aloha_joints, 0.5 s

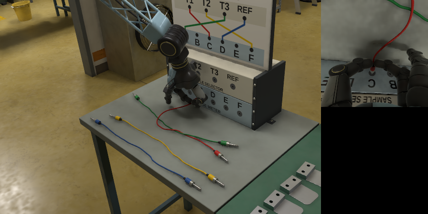R joints -22 95 -46 71 -81 -41 18, 864 -47 40, 25 6 -97, -19 98 1, 1, tips 0 -16 158, 30 96 176, 0 8 161, -30 96 176. Torso joints 931. Camera 191 -979 735, 43 74 -52, 83 -55 -10
[-0.390, 1.663, -0.808, 1.243, -1.415, -0.717, 0.314, 0.01, 0.000, -0.016, 0.158, 0.030, 0.096, 0.176, 0.000, 0.008, 0.161, -0.030, 0.096, 0.176, 0.931]

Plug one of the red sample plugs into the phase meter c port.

[-0.363, 1.673, -0.797, 1.190, -1.366, -0.701, 0.230, 0.00, 0.000, -0.008, 0.153, 0.030, 0.095, 0.176, 0.000, -0.004, 0.153, -0.030, 0.095, 0.176, 0.931]
